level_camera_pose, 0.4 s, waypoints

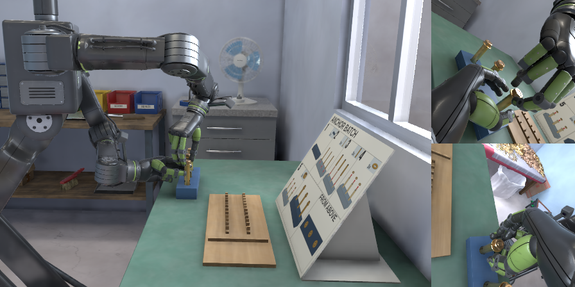R -78 328 1199, -3 100 -1, -57 -2 -82, 34, tips 13 22 124, 25 72 125, 6 71 125, -10 42 59, -22 41 54. L -85 363 1200, 97 14 -21, -22 0 -98, 33, tips 15 -23 124, 23 -71 125, 6 -70 125, -10 -41 60, -21 -40 55. Base. Camera 441, 0 23 97, 100 -2 0
R480582550497600499443498418034t500500500i500500500m500500500r500500500l500500500 L479591550597514479478500402033t500500500i500500500m500500500r500500500l500500500 B500500500

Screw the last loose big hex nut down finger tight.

R480572548502600501443502418033t501500501i499499501r500499505l500499504 L469588554597514479478501402032t500500501i500500501r500501505l500500503
